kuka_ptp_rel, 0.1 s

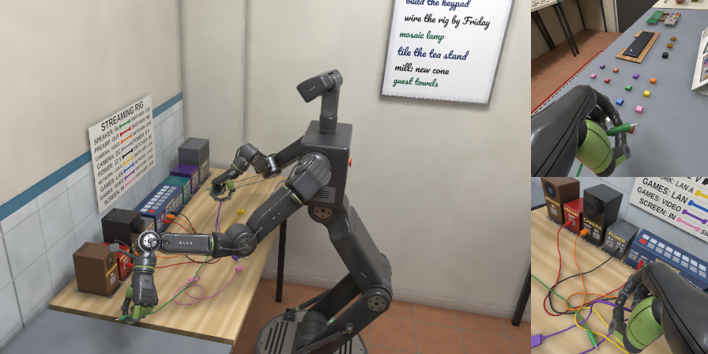R joints 47 12 -58 120 27 -95 71, 403 78 970, -7 33 -94, 99 17 -2, 0, tips 18 36 106, 20 50 108, 6 45 64, -10 43 57, -22 42 51. L joints 44 32 19 52 -34 -84 109, 481 713 909, 36 36 -86, 71 -70 0, 0, tips 17 -34 106, 19 -54 108, 7 -45 63, -10 -43 56, -22 -41 51. Torso joints 442. Base. Camera -81 1621 1826, 18 -89 -42, -98 -21 4

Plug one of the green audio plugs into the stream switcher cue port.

R: PTP_REL {A1 1.30, A2 -0.44, A3 -0.73, A4 -0.21, A5 0.62, A6 -0.35, A7 1.13}
L: GRIP(0.0)
